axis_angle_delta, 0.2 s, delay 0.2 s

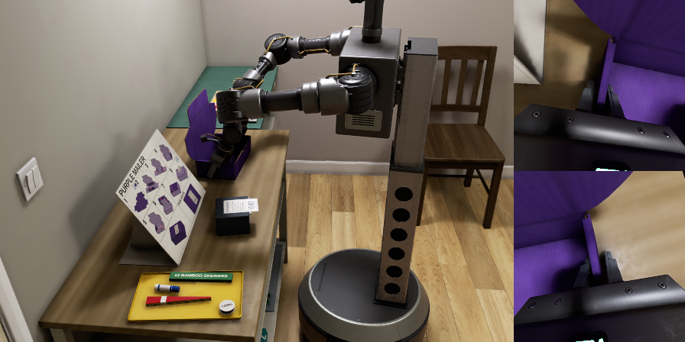R 623 -133 25, 46 -6 -89, 4 -99 9, 22. L 610 110 25, 46 5 -89, 2 -100 -4, 20. Base. Camera -66 1679 1015, 26 -82 -50, -96 -27 -5

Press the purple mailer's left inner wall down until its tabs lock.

right position: 0.5 -0.1 -2.1; rotation: -0.14 -0.98 -0.11 2.9
left position: -0.2 0.3 -0.7; rotation: 0.97 0.25 -0.03 2.8
base: 0.0 0.0 0.0
